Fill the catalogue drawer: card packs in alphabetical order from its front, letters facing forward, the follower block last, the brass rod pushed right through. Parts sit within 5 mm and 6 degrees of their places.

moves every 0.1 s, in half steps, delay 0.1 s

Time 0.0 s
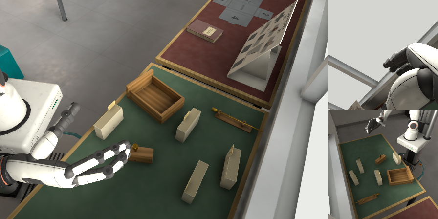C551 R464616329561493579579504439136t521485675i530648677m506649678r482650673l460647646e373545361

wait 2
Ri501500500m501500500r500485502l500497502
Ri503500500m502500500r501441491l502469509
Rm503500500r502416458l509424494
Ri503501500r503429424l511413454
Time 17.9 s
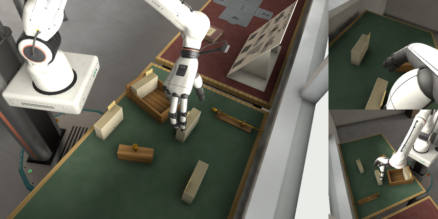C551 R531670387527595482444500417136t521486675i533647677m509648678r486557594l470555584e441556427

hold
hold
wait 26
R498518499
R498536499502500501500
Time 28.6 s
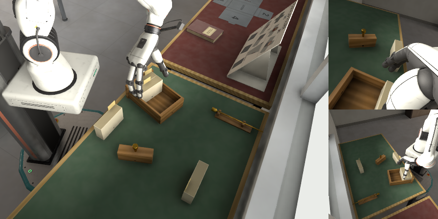C551 R495672421525595480432503427136t522486676i533647677m509648678r486557588l469556580e422548435

R538486401499492494500r500500503l501500503
R538486401500492493500r500500503
R537486402499492492500r500500503l501500502
R538486401498492493500
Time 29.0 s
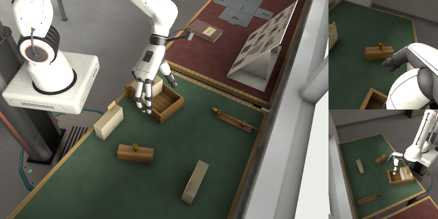C551 R504669399530594484437507422136t522485676i533648677m509648678r486557591l470556583e420547429

R539488399498492496500r500500502
R541492400497492498500
R540498402496492499500
R541502400494494501500
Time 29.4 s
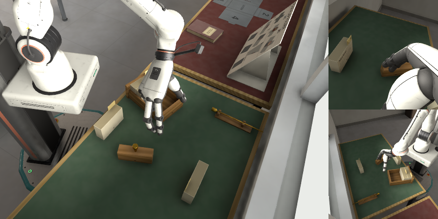C551 R513667378533593487443509419136t522486676i533648677m509648678r486557594l470556584e422547423

R540504402494494501500
R541506403494494501500
R542506402493494502500
R540506405493494502500
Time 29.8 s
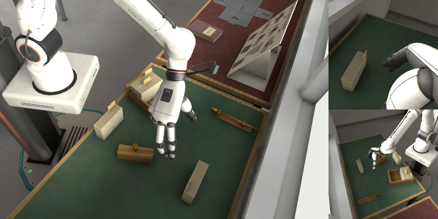C551 R522668356532594487447506415136t522486676i533648677m509648678r486557594l470556584e431551417

R540506405493492502500
R537506412493494502500
R528504431494496501500
R519502452496496499500
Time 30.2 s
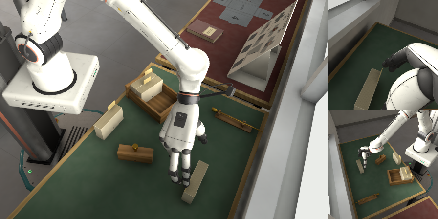C551 R531670335530594485452502413136t522486676i533648677m509648678r486557594l470556584e440557408

R511500476
hold
hold
hold
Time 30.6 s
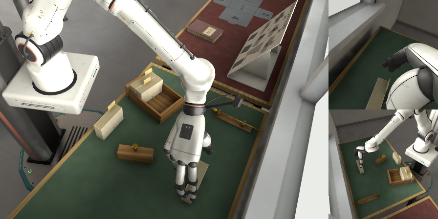C551 R534670328530594485453501412136t522486676i533648677m509648678r486557594l470556584e443560406

hold
hold
R497518500
R497536500
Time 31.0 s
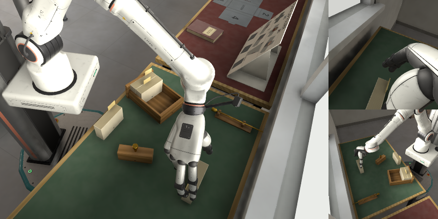C551 R534670329530594484453500412136t522486676i533648677m509648678r486557594l470556584e443560406

R497544500
R497538500500502500500
R497534500
R497530500
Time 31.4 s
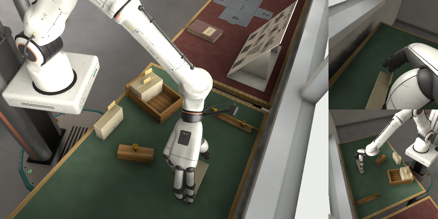C551 R533680328530594484452500412136t522486676i533648677m509648678r486557594l470556584e446562404

R497516500
R497504500
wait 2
Rt500508501i500495501m500495500
Rt500514501i500489501m500489500
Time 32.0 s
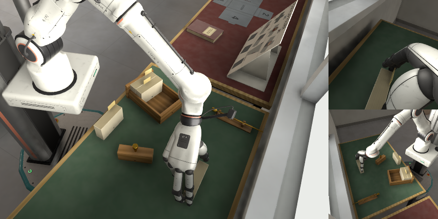C551 R533683328530594484452500412136t522486676i533648677m509648678r486557594l470556584e448564403

Rt499514500i500488500m500488500
Rt499507500i500490499m500488500
Rt500504501i500501500m500499500
Rt501514503i500497502m500495501r500501497l500500498
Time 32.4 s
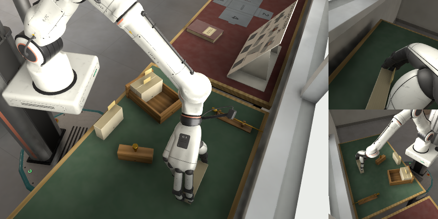C551 R533683328530594484452500412121t521496676i533637677m509638678r486557594l470556584e448564403

Rt501527503i500493503m500492501r500500496l501500496
Rt501527502i499488502m500487500r500500496
R498486503i499487502r500500496l501501496
R496464509m500486500r500500496l501501496
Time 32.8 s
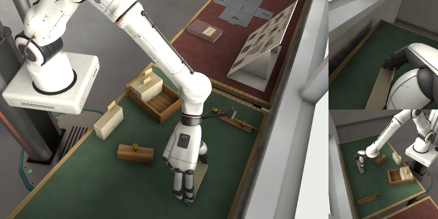C551 R533683328530594484452500412119t521499677i533639679m509639678r486557590l470556581e448564403

R486450532501502498500r500500496
R473454565501506498500r499501496l500501497
R465468589503508500500r499501496l500501497
R461478601503508500500
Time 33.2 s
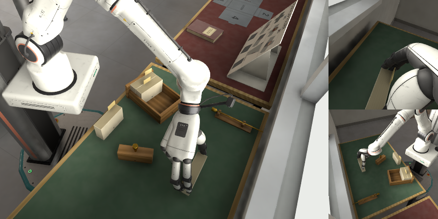C551 R530675336530594484450501413118t522499677i533638679m509638678r486557585l470557577e443559408

R460484602504508498500r500501496l500501497
R458484604504508498500
R458484604506510499500
R460484602506510499500r499502499l500501499
